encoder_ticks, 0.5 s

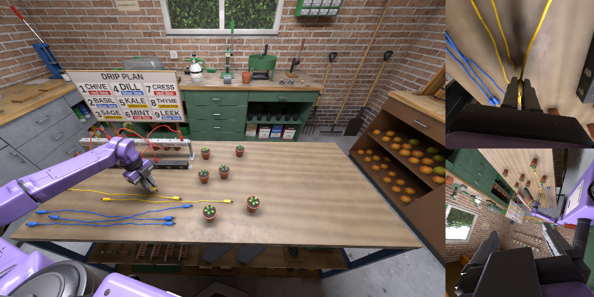R joints 153 83 94 89 98 131 -97, 309 -367 561, 37 78 -51, -89 14 -44, 94. L joints 82 92 91 109 74 97 64, 405 416 55, -4 -26 -97, 98 -19 1, 13. Torso joints 707. Base. Head 15 42. Camera 130 21 610, 72 19 -67, 26 -97 0
3783,2995,3115,3057,3163,3536,943,94,2977,3098,3078,3286,2885,3152,2773,13,707,0,0,2048,2220,2527

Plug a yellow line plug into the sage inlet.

3783,2995,3114,3057,3163,3534,943,94,2981,3098,3080,3286,2883,3161,2769,0,707,0,0,2048,2219,2526
